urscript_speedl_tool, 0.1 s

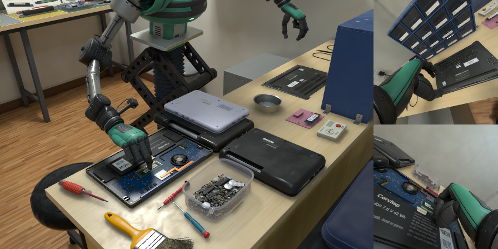R -117 560 724, 36 87 -35, 62 -50 -61, 0, tips 21 44 80, 17 48 124, 6 44 74, -10 40 66, -22 39 60. L 443 422 1425, 2 100 -1, -82 3 58, 40, tips 15 -20 124, 23 -74 125, 6 -74 125, -10 -40 66, -21 -39 60. Base. Camera 584, -1 51 86, 100 2 0

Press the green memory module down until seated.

speedl(in_tool([0.000, 0.002, -0.006, 0.45, -0.01, 0.05]), a=5) # right
rq_move(255) # right
set_thumb([0.000, 0.000, 0.000]) # right
set_index([0.000, 0.000, 0.000]) # right
set_middle([0.000, 0.000, 0.000]) # right
set_ring([0.000, 0.000, 0.000]) # right
set_little([0.000, 0.000, 0.000]) # right
speedl(in_tool([0.000, 0.000, 0.000, 0.00, 0.00, 0.00]), a=5) # left
rq_move(148) # left
set_thumb([0.000, 0.000, 0.000]) # left
set_index([0.000, 0.000, 0.000]) # left
set_middle([0.000, 0.000, 0.000]) # left
set_ring([0.000, 0.000, 0.000]) # left
set_little([0.000, 0.000, 0.000]) # left
set_base([0.000, 0.000, 0.00])
